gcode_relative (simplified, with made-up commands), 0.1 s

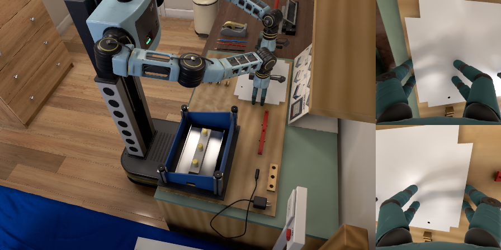R 572 28 830, 0 15 -99, -1 -99 -15, 85, tips 19 -46 131, 19 55 130, -19 55 130, -19 -47 131. L 572 228 829, 0 -16 -99, 0 -99 16, 72, tips 19 36 131, 19 -52 131, -19 -53 130, -19 36 131. Base. Camera 587 -896 1793, -23 56 -79, 96 27 -9

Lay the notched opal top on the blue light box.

T1 G91 G1 X0.0 Y0.0 Z0.0 A0.0 B0.0 C0.0 S55.4
T1 M100 (index) 0.0 -4.3 0.2
T1 M100 (middle) 0.0 -3.8 0.1
T2 G91 G1 X0.0 Y0.0 Z0.0 A0.0 B0.0 C0.0 S56.4
